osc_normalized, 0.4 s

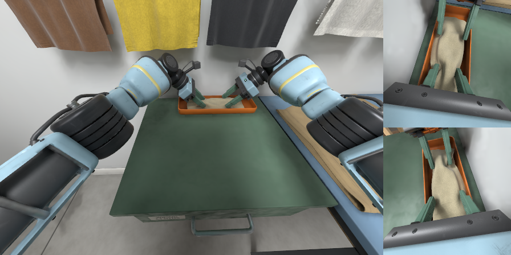R 731 -158 836, 2 68 -73, 100 4 6, 59. L 727 -49 833, 7 -68 -73, -100 -1 -9, 40. Base. Head 0 45. Camera 241 0 1154, 71 0 -71, 0 -100 0

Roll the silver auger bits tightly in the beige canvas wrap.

[0.002, 0.001, -0.017, 0.000, 0.000, 0.000, -0.08, 0.000, 0.000, 0.000, 0.000, 0.000, 0.000, 0.29, 0.000, 0.000, 0.000, 0.000, 0.000]
